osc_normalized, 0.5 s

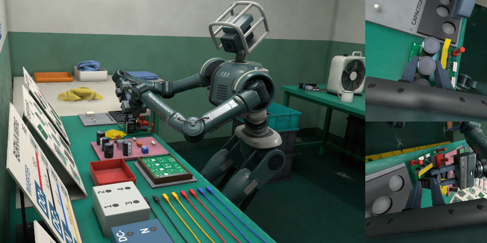R 514 -186 86, -17 81 -56, -11 55 83, 18. L 532 -80 47, 13 -61 -78, -98 -20 0, 34. Base. Camera 768 1534 528, -28 -92 -28, -96 28 5

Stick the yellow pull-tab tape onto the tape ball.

[-0.046, 0.169, -0.232, -0.009, -0.012, -0.004, 0.67, 0.000, 0.000, 0.000, 0.000, 0.000, 0.000, 0.99, 0.000, 0.000, 0.000]
